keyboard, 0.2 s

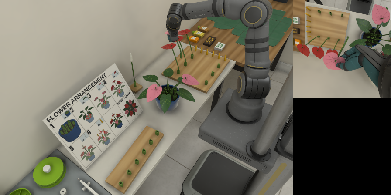R 75 668 1044, -23 43 87, 16 90 -40, 0, tips 13 34 104, 18 44 104, 2 44 104. Base. Camera 980, -5 74 67, 100 7 0

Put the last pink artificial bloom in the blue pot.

> a29 r4 s46 i1 e4 j1
